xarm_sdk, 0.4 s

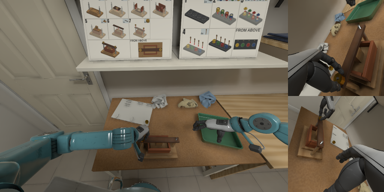R 412 -266 192, 0 0 -100, 42 91 0, 96, tips 15 -12 123, 21 106 124, 4 106 125. L 347 63 145, 0 0 -100, -92 40 0, 3, tips 2 -32 124, 27 -57 125, 7 -44 70. Base. Head 11 43. Camera 125 15 686, 72 13 -68, 18 -98 0
right.set_servo_cartesian([412.4, -265.6, 192.1, 180.0, -0.1, 155.0])
right.set_gripper_position(850)
right.move_thumb(15.0, -12.0, 123.1)
right.move_index(21.2, 105.6, 124.3)
right.move_middle(4.1, 106.3, 125.3)
left.set_servo_cartesian([347.2, 63.2, 145.3, -179.9, -0.1, -113.7])
left.set_gripper_position(27)
left.move_thumb(1.5, -32.3, 124.5)
left.move_index(27.1, -57.0, 125.3)
left.move_middle(6.9, -43.8, 70.3)
base.move(0.0, 0.0, 0.0)
head.move(10.5, 43.1)

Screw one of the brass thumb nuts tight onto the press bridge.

right.set_servo_cartesian([412.8, -265.6, 191.9, 180.0, -0.1, 155.0])
left.set_servo_cartesian([348.4, 63.1, 144.7, -179.8, -0.1, -113.8])
left.set_gripper_position(86)
left.move_thumb(0.3, -27.9, 123.7)
left.move_index(28.8, -64.8, 125.2)
left.move_middle(6.9, -43.8, 70.0)
